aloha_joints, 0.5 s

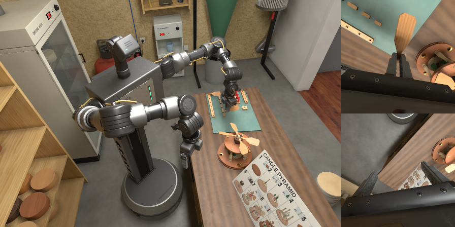R joints 124 4 -110 89 -73 34 160, 520 -44 421, 0 0 -100, -26 97 0, 110. L joints 101 78 -117 115 -75 -5 11, 368 513 189, 0 1 -100, 91 -42 0, 9. Torso joints 837. Base. Camera 867 -446 1219, -53 47 -71, 72 69 -8
[1.768, 1.369, -2.040, 2.011, -1.304, -0.089, 0.191, 0.08, 2.160, 0.063, -1.927, 1.553, -1.268, 0.593, 2.787, 1.00, 0.837, 0.000, 0.000, 0.000]

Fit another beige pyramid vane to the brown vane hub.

[1.850, 1.031, -2.049, 1.853, -1.301, 0.061, 0.533, 0.00, 2.160, 0.063, -1.926, 1.554, -1.268, 0.594, 2.787, 1.00, 0.837, 0.000, 0.000, 0.000]
